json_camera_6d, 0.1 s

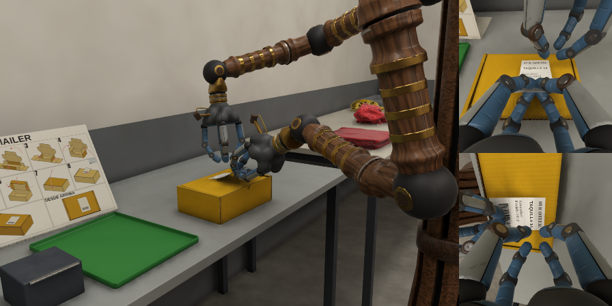R -15 13 1390, 11 99 5, -8 -4 100, 28, tips 0 -24 179, 24 0 178, 0 24 179, -24 0 179. L 29 54 1314, -63 42 65, 14 -76 63, 3, tips 0 11 176, 11 0 176, 0 -11 176, -11 0 176. Base. Camera 1255, -2 -97 -23
{"right": {"position": [-0.015, 0.013, 1.390], "rotation": [-0.990, 0.118, -0.073, -0.079, -0.043, 0.996], "gripper": 0.028, "thumb": [0.000, -0.024, 0.179], "index": [0.024, 0.000, 0.178], "middle": [0.000, 0.024, 0.179], "ring": [-0.024, 0.000, 0.179]}, "left": {"position": [0.029, 0.054, 1.314], "rotation": [-0.763, -0.492, -0.419, 0.142, -0.760, 0.634], "gripper": 0.003, "thumb": [0.000, 0.011, 0.176], "index": [0.011, 0.000, 0.176], "middle": [0.000, -0.011, 0.176], "ring": [-0.011, 0.000, 0.176]}, "base": [0.000, 0.000, 0.000]}

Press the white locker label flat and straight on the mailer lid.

{"right": {"position": [-0.027, 0.035, 1.368], "rotation": [-0.977, 0.203, -0.063, -0.070, -0.026, 0.997], "gripper": 0.028, "thumb": [0.000, -0.023, 0.178], "index": [0.024, 0.000, 0.178], "middle": [0.000, 0.024, 0.179], "ring": [-0.024, 0.000, 0.178]}, "left": {"position": [0.030, 0.054, 1.313], "rotation": [-0.763, -0.492, -0.418, 0.143, -0.760, 0.633], "gripper": 0.000, "thumb": [0.000, 0.007, 0.174], "index": [0.000, -0.001, 0.170], "middle": [-0.001, 0.003, 0.167], "ring": [0.003, -0.002, 0.167]}, "base": [0.000, 0.000, 0.000]}
